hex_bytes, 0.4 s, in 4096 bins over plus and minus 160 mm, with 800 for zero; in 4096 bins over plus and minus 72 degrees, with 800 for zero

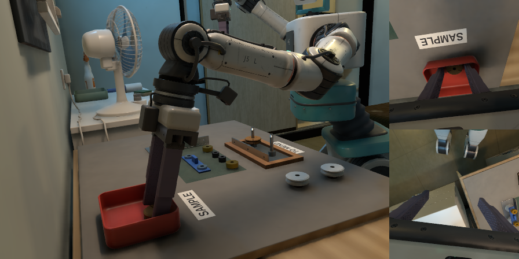R 111 20 1179, 0 100 0, -16 0 -99, 128. L -82 236 460, -26 96 -10, 36 0 -93, 54. Base. Camera 273, -2 24 97, 100 8 0

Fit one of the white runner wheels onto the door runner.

8008008008008008000007B27FE62B800800800948800800800
